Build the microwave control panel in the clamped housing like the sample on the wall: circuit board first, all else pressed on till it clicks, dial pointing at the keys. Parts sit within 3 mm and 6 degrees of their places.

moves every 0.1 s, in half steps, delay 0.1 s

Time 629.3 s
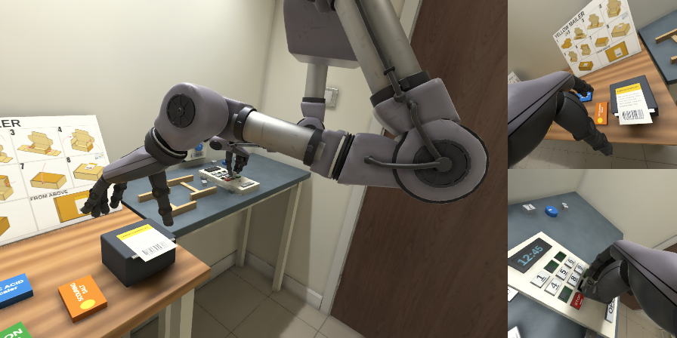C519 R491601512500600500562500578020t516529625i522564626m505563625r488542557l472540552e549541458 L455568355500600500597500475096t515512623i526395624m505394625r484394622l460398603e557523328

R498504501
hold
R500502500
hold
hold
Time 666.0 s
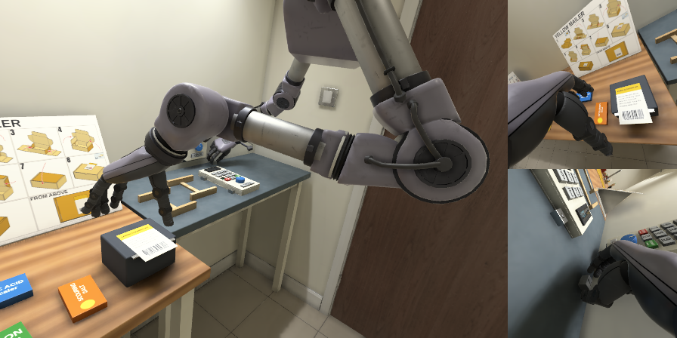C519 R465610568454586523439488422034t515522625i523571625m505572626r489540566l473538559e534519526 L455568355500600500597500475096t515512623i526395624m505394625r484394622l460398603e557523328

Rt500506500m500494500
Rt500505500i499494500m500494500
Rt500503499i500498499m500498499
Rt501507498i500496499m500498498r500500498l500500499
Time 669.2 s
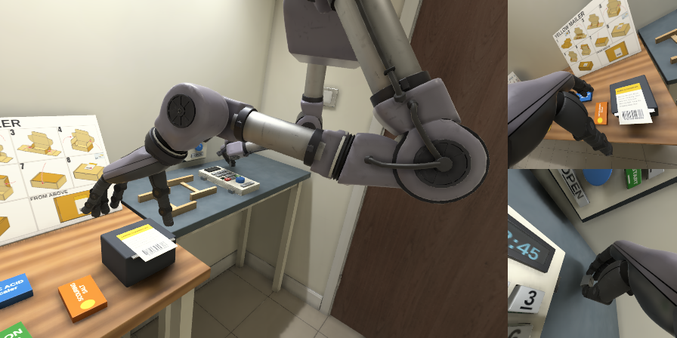C519 R487606555537586535448488584020t515529625i522564626m505564625r488542557l472540552e552539485 L455568355500600500597500475096t515512623i526395624m505394625r484394622l460398603e557523328

R504520498499510498500t500504499i500498499m500498499
R502514499t500501500i500499500m500499500
R500510500t500499500i500501500m500501500
R501508502
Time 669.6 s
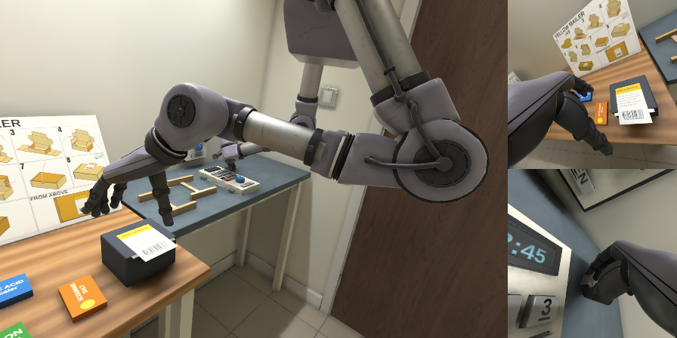C519 R488610554541586531457488590021t515528625i522564625m505564625r488542557l472540552e547540485 L455568355500600500597500475096t515512623i526395624m505394625r484394622l460398603e557523328

Rt500499500i500501500m500502500
Rt500499500i500501500
R500500500t500495500i500505500m500505500
Ri501506500m500505500r500499504l500499503
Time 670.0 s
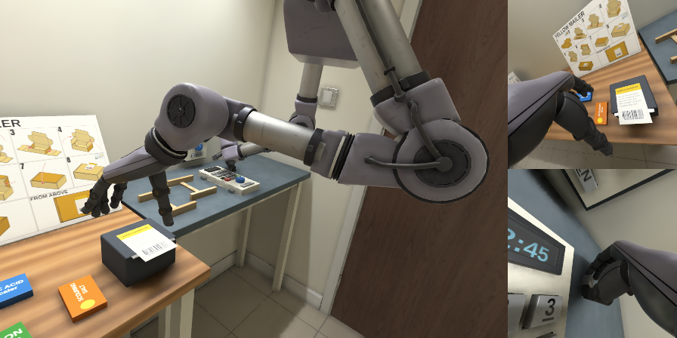C519 R488611555541586531457488589024t515526625i522566626m505566626r488542557l472540552e547540485 L455568355500600500597500475096t515512623i526395624m505394625r484394622l460398603e557523328

Rt500497500r500499505l500498505
R500494500500498500500t500501500i500500499m500499500r500498506l500498505
R500478500499492503500i500498500m500499500r500499505l500499504
R503468501494480505500l500500503
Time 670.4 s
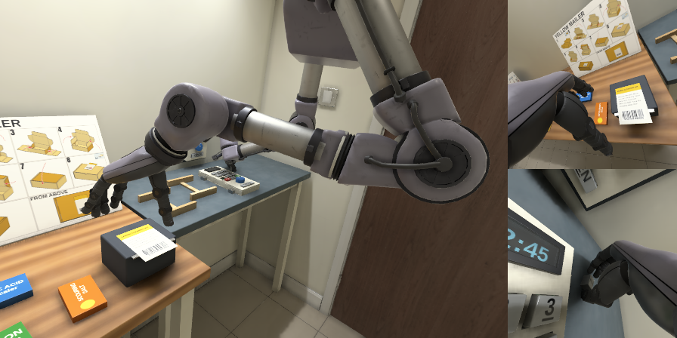C519 R488610555540586532456488589031t515523625i523570625m505570625r489540563l473538557e549540485 L455568355500600500597500475096t515512623i526395624m505394625r484394622l460398603e557523328

R507466501489458510500r500500502
R509472500484440513500
R508484498478430514500
R505492502475426513500
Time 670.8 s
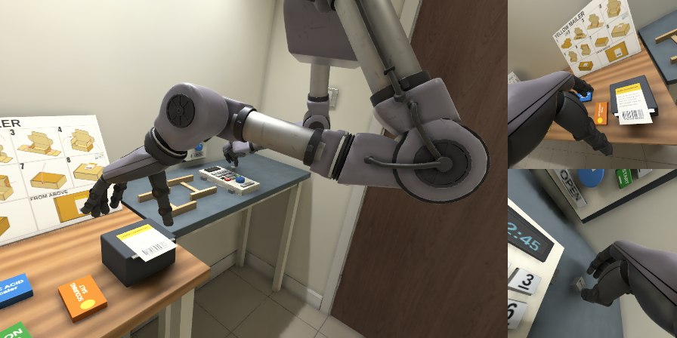C519 R489604555526590534434491575030t515524625i522569626m505569625r489540566l473538559e563536489 L455568355500600500597500475096t515512623i526395624m505394625r484394622l460398603e557523328

R505498502476430510500
R504498503476434506500
R505498504477440503500
R503498505480450501500
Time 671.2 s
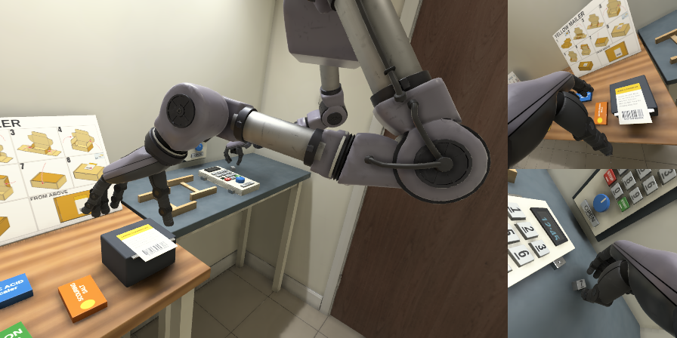C519 R489603554504597525406495533030t515524625i522569626m505569625r489540566l473538559e578525504 L455568355500600500597500475096t515512623i526395624m505394625r484394622l460398603e557523328

R502500504481452499500
R500500504480452497500
R500498504482452496500
R500498504483452493500
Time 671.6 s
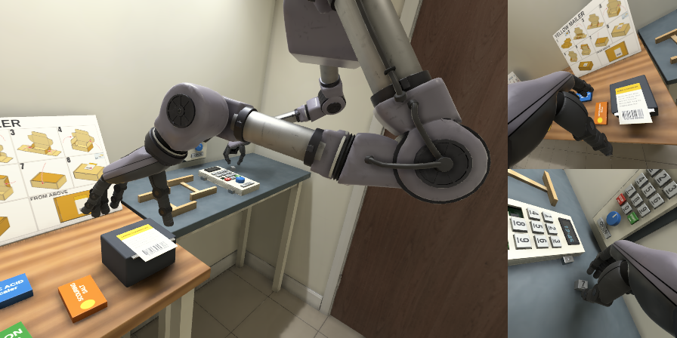C519 R489604555498599512400498497030t515524625i522569626m505569625r489540566l473538559e577515519 L455568355500600500597500475096t515512623i526395624m505394625r484394622l460398603e557523328

R499500503483456493500
R496500502486466496500
R498506501491478496500
R500510500
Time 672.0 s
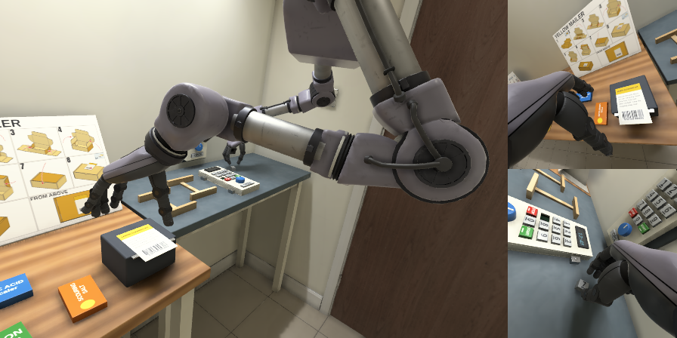C519 R489604555499600502406500467030t515524625i522569626m505569625r489540566l473538559e569512527 L455568355500600500597500475096t515512623i526395624m505394625r484394622l460398603e557523328

R500508500
R503506501
hold
hold
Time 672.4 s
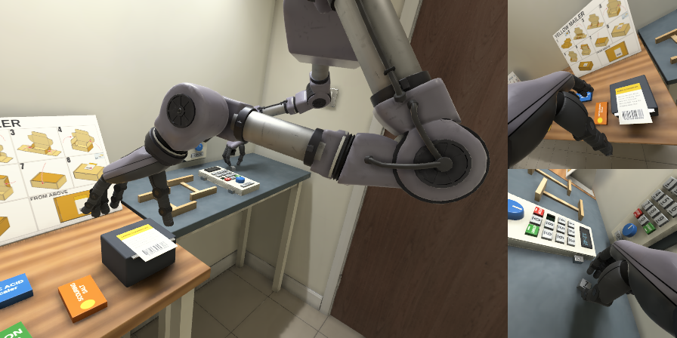C519 R490605555500600500407500463030t515524625i522569626m505569625r489540566l473538559e567513527 L455568355500600500597500475096t515512623i526395624m505394625r484394622l460398603e557523328

hold
R500506500500498500500
R500512500
R500516500501498502500
R500516500t500503500i500497500m500498500
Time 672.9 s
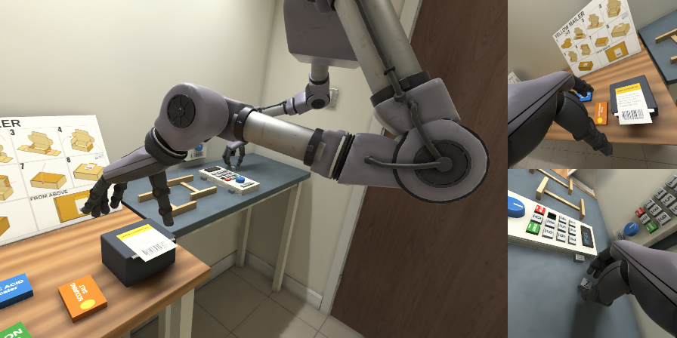C519 R489607555500600500408500462030t515524625i522569626m505569625r489540566l473538559e565515526 L455568355500600500597500475096t515512623i526395624m505394625r484394622l460398603e557523328

R501512502500500500500t500506500i499494500m500494500
R500508500t500506500m500491500
Rt500506500i499494500m500494500
Rt500505500i499495500m500494500
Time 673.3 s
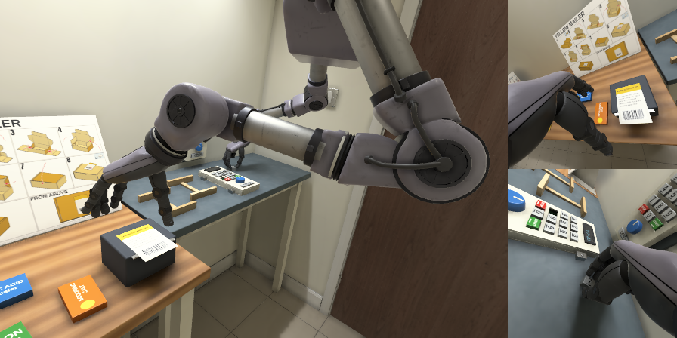C519 R489609555500600500408500461018t515530625i522563626m505563626r489540566l473538559e564516525 L455568355500600500597500475096t515512623i526395624m505394625r484394622l460398603e557523328

Rt500501499i500498499m500499499
Rt500505498i500497499m500497499r500500499l500500499
R500496500t501508497m500497498r500500497l500500497
R499480498500502500500i500497499
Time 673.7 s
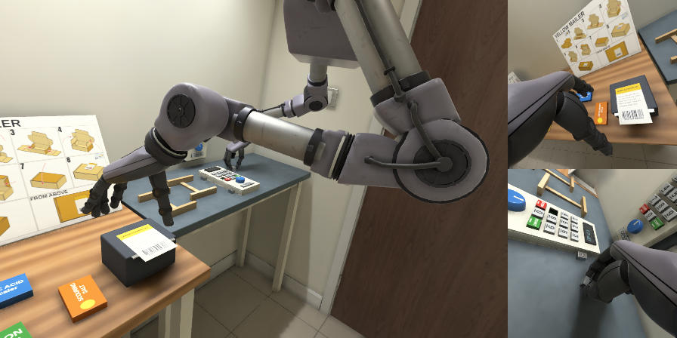C519 R490609555500600500408500461016t515530625i522561625m505561625r489540566l473538559e564516525 L455568355500600500597500475096t515512623i526395624m505394625r484394622l460398603e557523328

R498460492500508500500i500496499r500500497
R496454466502524499500m500496499r500500497l500500498
R491456435499542498500l500500498
R485468415498554501500r500500497l500500498
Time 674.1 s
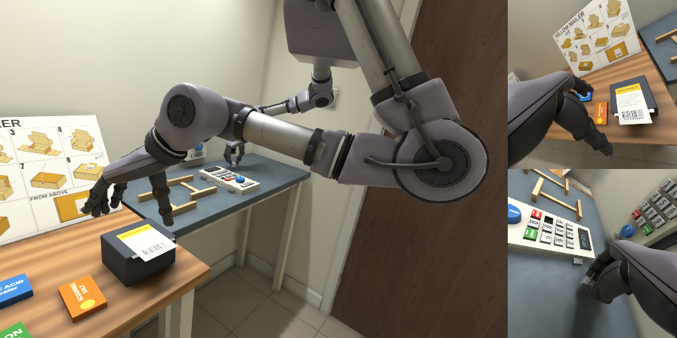C519 R489601550501600501404501473014t515532624i522561626m505561625r489540561l473538556e575511525 L455568356500600500597500475096t515512623i526395624m505394625r484394622l460398603e557523328

R482484414499556503500
R481496413501556502500r500501498l500501498
R482500406501562502500
R480502393503574501500
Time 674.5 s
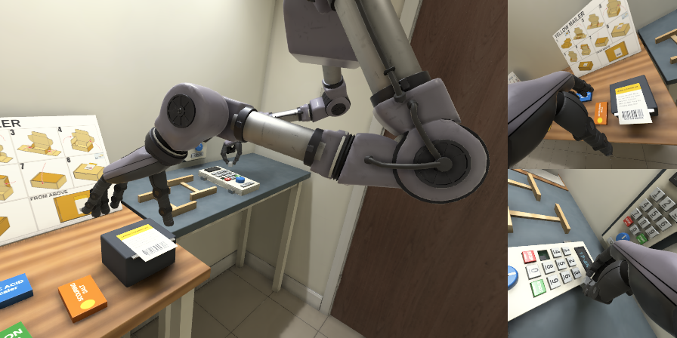C519 R486598534501600499400501509014t515532624i522561626m505560626r489540559l473538554e582520509 L455568355500600500597500475096t515512623i526395624m505394625r484394622l460398603e557523328

R480504393503574501500r500501499l500501499
R480510411500558500500
R486514444500538500500
R494514476502518499500
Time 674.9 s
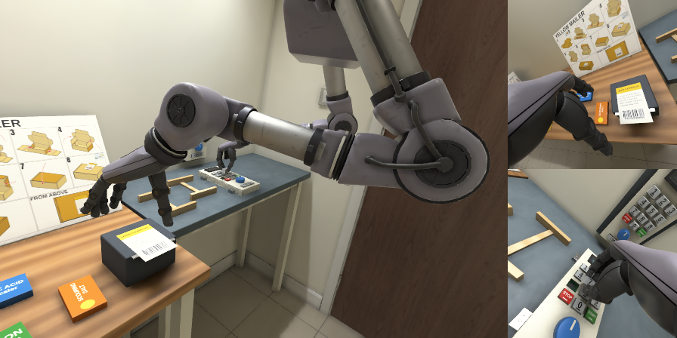C519 R482599513500600500417500555014t515532624i522561626m505560626r488541558l472539552e577534471 L455568355500600500597500475096t515512623i526395624m505394625r484394622l460398603e557523328

R498512492
R500508500
hold
hold
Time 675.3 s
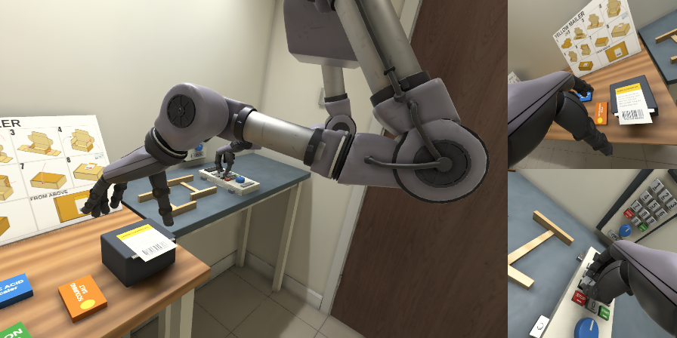C519 R481601510500600500421500562014t515532624i522561626m505560626r488542557l472539552e574535464 L455568355500600500597500475096t515512623i526395624m505394625r484394622l460398603e557523328

R501502502
hold
R500500500
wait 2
R500504500503494501500
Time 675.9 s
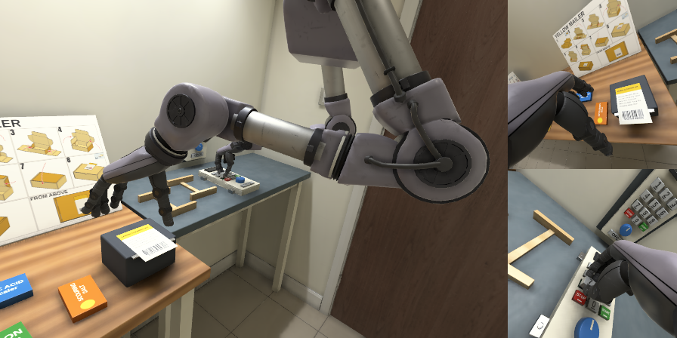C519 R481602510500600500421500562014t515532624i522561626m505560626r488542557l472539552e574535464 L455568355500600500597500475096t515512623i526395624m505394625r484394622l460398603e557523328

R501508497505490502500t500505499i500497499m500497499
R501510497t500502500i500499500m500499500
R499510498t500499500i500501500m500501500
R498508501500498500500
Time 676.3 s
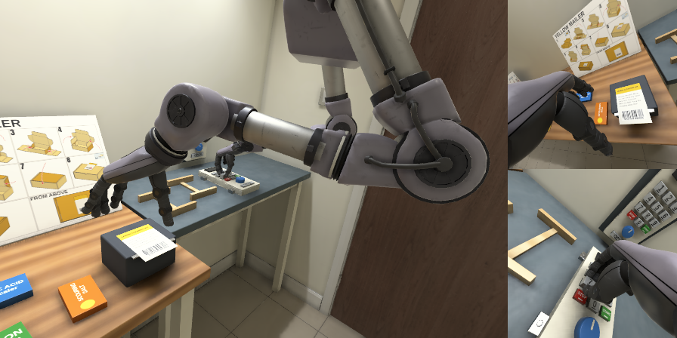C519 R481603509499600503419498558015t515531624i522561626m505560626r488542557l472539552e574535464 L455568355500600500597500475096t515512623i526395624m505394625r484394622l460398603e557523328

R500508500t500499500i500501500m500501500
R502506499500500500500t500499500i500501500m500501500
Rt500497500i500503500m500503500
Rt500496500i500503500m500503500
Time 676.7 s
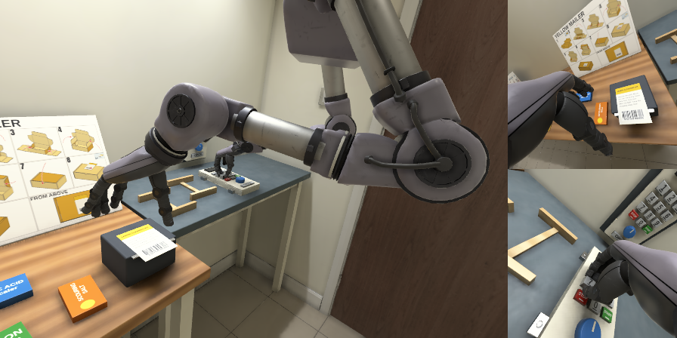C519 R481604510499600503418498557017t515530624i522563626m505562626r488542557l472539552e574535464 L455568355500600500597500475096t515512623i526395624m505394625r484394622l460398603e557523328

R502504499
R502498499t500495500i500502500
R500494500i500502500
R499492503i500502500m500501500r500500501l500500501
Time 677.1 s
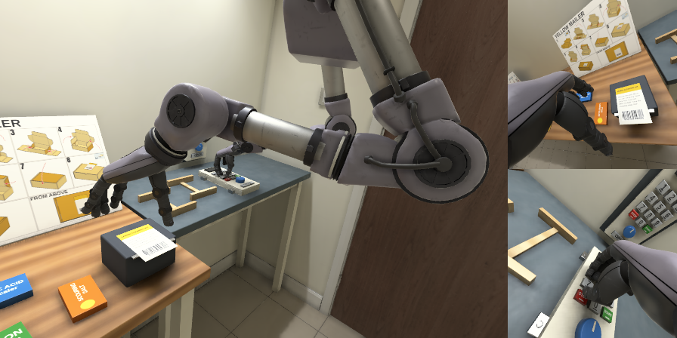C519 R481603509499600503418498558024t515526624i522566626m505565626r488542557l472539552e574535464 L455568355500600500597500475096t515512623i526395624m505394625r484394622l460398603e557523328

R499496503t500501501i500501500m500502500r500499505l500499504
Rt500502501l500499505
Rr500499506l500499505
R498500501501500502500r500499504l500499504
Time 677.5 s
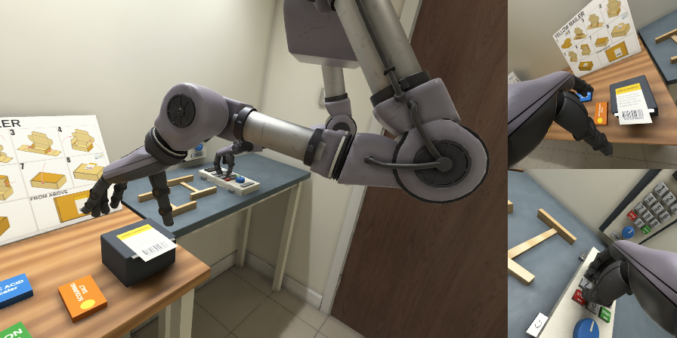C519 R481603510499600503418498558026t515526624i522567626m505566626r489541561l473539555e574535464 L455568355500600500597500475096t515512623i526395624m505394625r484394622l460398603e557523328

R488500511500500504500
R478502518499500507500r500500502
R482506516
R494512505
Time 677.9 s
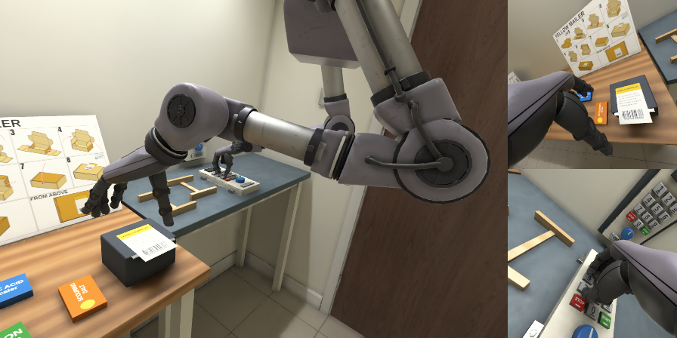C519 R478603512496600503418495558025t515527625i522567626m505567626r489540565l473538559e573536466 L455568355500600500597500475096t515512623i526395624m505394625r484394622l460398603e557523328

R502516499
R504520498
R504520498t499503500
hold
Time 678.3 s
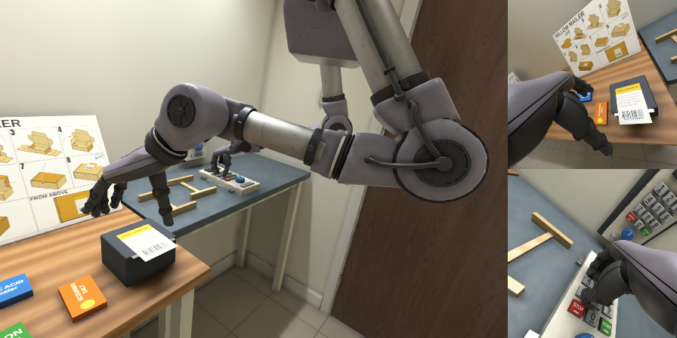C519 R477603513495600502418495558027t515525625i522567626m505567626r489540566l473538559e572536467 L455568355500600500597500475096t515512623i526395624m505394625r484394622l460398603e557523328

Rt500504500
R506520499t500505499
R506518499
R504504500t500506499
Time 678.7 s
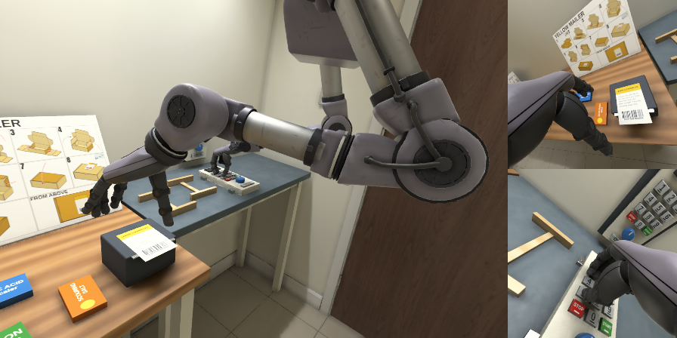C519 R477604512496600502418496558026t515525624i522567626m505567626r489540566l473538559e572536467 L455569355500600500597500475096t515512623i526395624m505394625r484394622l460398603e557523328

R503488501t500503500i500502500m500502500
R502474504t500497500i500505500m500505499
R512464505t500489501i501508500m500509500
R537446514499502498500t500486501i501510500m500511500
